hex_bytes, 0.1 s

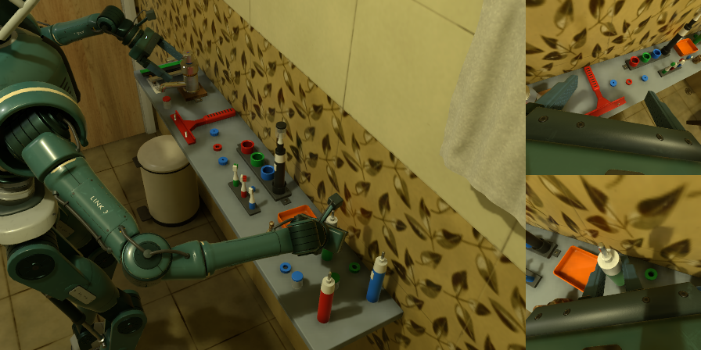R 162 905 808, 39 64 66, 86 0 -50, 27. L -259 778 1328, 76 64 -10, -13 1 -99, 110. Camera 1003, 0 67 74, 100 0 0

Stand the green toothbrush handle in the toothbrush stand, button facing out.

85F7F87B47F67FE805FFF800800800800800800000
